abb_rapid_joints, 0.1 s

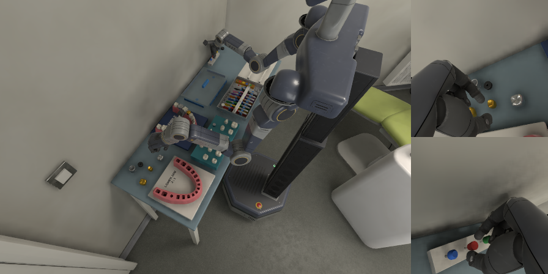R joints 14 42 10 47 -24 -55 29, 636 -430 50, 0 0 -100, 71 -70 0, 8, tips 15 30 125, 15 64 125, 6 44 74, -10 40 66, -21 39 60. L joints 45 24 -13 101 15 -88 -12, 475 415 174, 0 0 -100, -97 -26 0, 8, tips 15 -31 124, 15 -63 125, 6 -44 75, -10 -40 66, -21 -39 60. Torso joints 711. Base. Camera 72 751 1025, 25 -48 -84, -88 -47 0
T_ROB_R: MoveAbsJ [13.6,42.3,10.5,46.9,-23.8,-55.3,28.7], vmax, fine, tool0;
T_ROB_R: g_MoveTo 8.4;
T_ROB_R: Set_thumb [14.9,30.2,124.6];
T_ROB_R: Set_index [15.5,63.6,125.2];
T_ROB_R: Set_middle [6.2,43.6,74.3];
T_ROB_R: Set_ring [-9.7,40.3,65.9];
T_ROB_R: Set_little [-21.3,39.1,59.8];
T_ROB_L: MoveAbsJ [45.0,23.8,-13.3,100.8,14.9,-87.7,-11.9], vmax, fine, tool0;
T_ROB_L: g_MoveTo 7.8;
T_ROB_L: Set_thumb [14.9,-30.6,124.1];
T_ROB_L: Set_index [15.4,-63.0,125.3];
T_ROB_L: Set_middle [6.4,-43.9,74.8];
T_ROB_L: Set_ring [-10.0,-39.9,66.0];
T_ROB_L: Set_little [-21.5,-39.0,59.7];
Set_torso [710.6];
Set_base [0.0,0.0,0.0];

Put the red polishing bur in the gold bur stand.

T_ROB_R: MoveAbsJ [13.6,42.2,10.4,46.1,-24.0,-54.4,29.2], vmax, fine, tool0;
T_ROB_R: g_MoveTo 0.8;
T_ROB_R: Set_thumb [14.8,35.3,124.5];
T_ROB_R: Set_index [15.4,60.1,125.2];
T_ROB_R: Set_middle [6.3,43.5,73.7];
T_ROB_R: Set_ring [-9.8,40.4,65.6];
T_ROB_R: Set_little [-20.6,39.1,59.3];
T_ROB_L: g_MoveTo 8.2;
T_ROB_L: Set_thumb [14.8,-30.1,124.8];
T_ROB_L: Set_index [14.8,-63.5,125.5];
T_ROB_L: Set_middle [6.3,-43.8,74.8];
T_ROB_L: Set_little [-21.2,-39.1,59.8];
Set_base [0.1,0.1,0.0];
